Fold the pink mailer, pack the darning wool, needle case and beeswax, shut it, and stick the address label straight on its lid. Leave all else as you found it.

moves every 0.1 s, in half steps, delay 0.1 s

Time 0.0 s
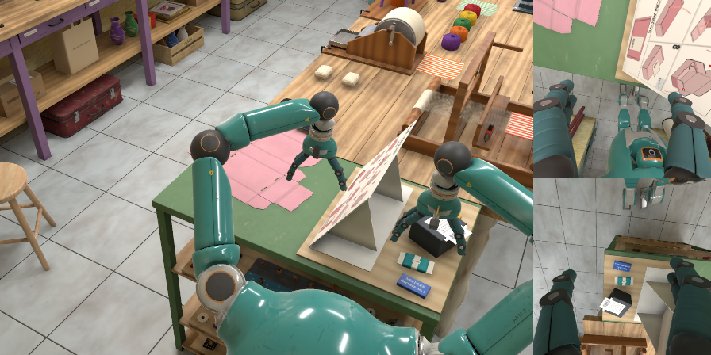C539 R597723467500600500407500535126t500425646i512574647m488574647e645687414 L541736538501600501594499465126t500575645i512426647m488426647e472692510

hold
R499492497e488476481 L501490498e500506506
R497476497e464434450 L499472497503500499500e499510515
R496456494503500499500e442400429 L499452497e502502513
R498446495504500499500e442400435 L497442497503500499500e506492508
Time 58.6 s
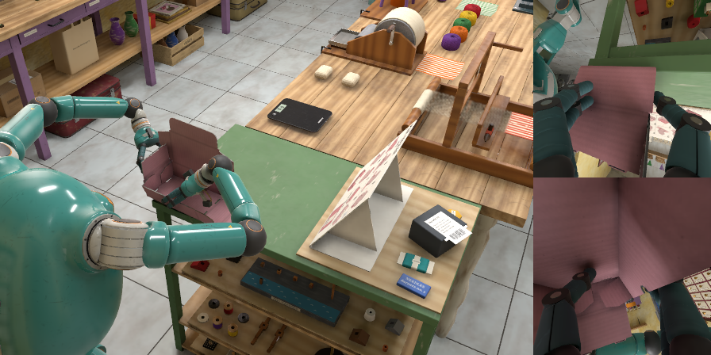C539 R434793579432571517454476415049t500453649i512516648m488523649e495753498 L421788616547557433577510563081t500550645i512452647m488451646e334734615

R504526506475500510500
R506524506470500513500
R505524504471500511500
R502526501476500509500 Lm500503500
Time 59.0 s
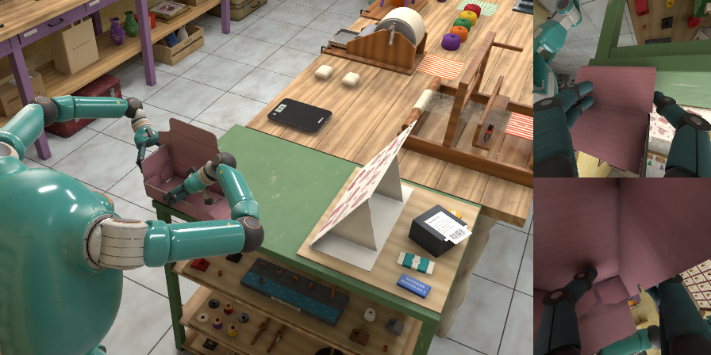C539 R435792581427568510456464418046t500455649i512516649m488522649e493753502 L421788616547557433577511563081t500550645i512452647m488451647e334734615

hold
hold
Ri500493498m500492498
Ri500484493m500480493
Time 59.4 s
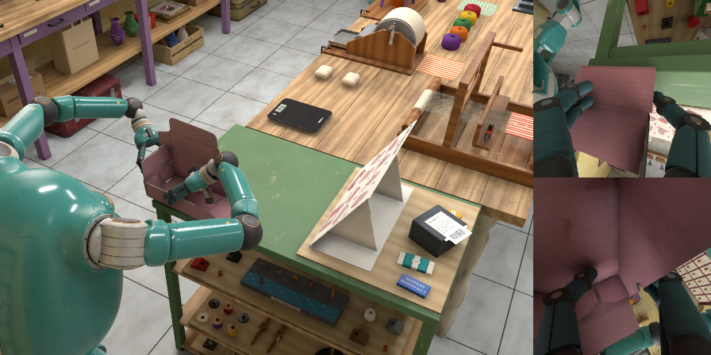C539 R435792581426567509456462418046t500455649i512515649m488521649e492753503 L421788616547557433577510563081t500550645i512452647m488451647e334734615

hold
hold
hold
Lm500503500
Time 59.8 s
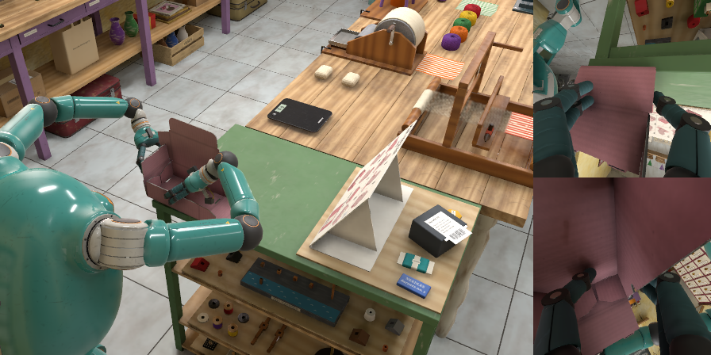C539 R434792580426567509456462418042t500453649i512510647m488515647e492753502 L421788616547557433577510563081t500549646i512452647m488451647e334734615

hold
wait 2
L501494496489500509500
L505488498478498520500
L507486498476496526500
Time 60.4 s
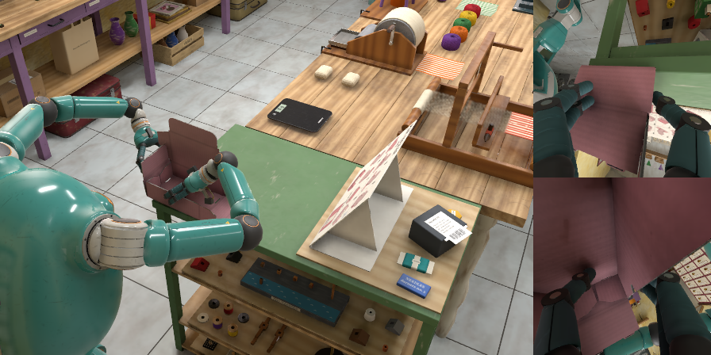C539 R434792580426567508457462418042t500453649i512510646m488514647e492753502 L421787616545556431576517563080t500549646i512452647m488452647e338734615

L508486496476494528500m500501500
L510486497478492528500t500489500
L512486496479490529500
L512488496482486528500
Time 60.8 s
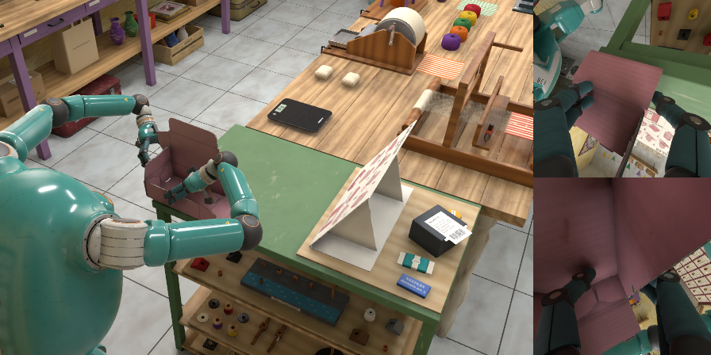C539 R434792580426567508457462418042t500453649i512510646m488514647e492753502 L422784616537553424564545563081t500549646i512452647m488451646e346734614

L513490494483482526500e508486501
L513490492486478523500t500489499
L514492490489474519500m500503500
L513496487493468514500
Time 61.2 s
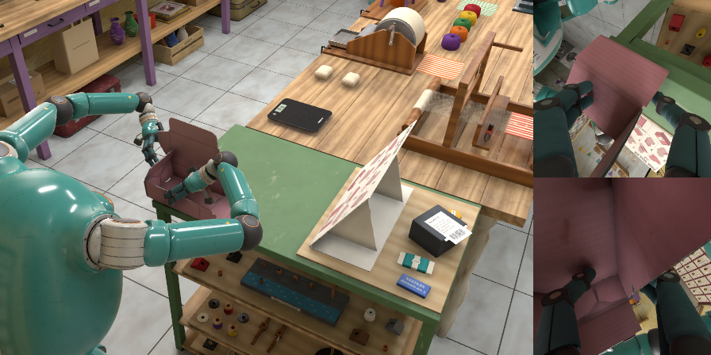C539 R434792580426567508457462418042t500453649i512510646m488514647e492753502 L425782616540553425547558566081t500550645i512452647m488451646e345730614

L513498487495466509500
L511500487498466506500m500503501
L512502485504466501500
L510504482509466499500t500489500
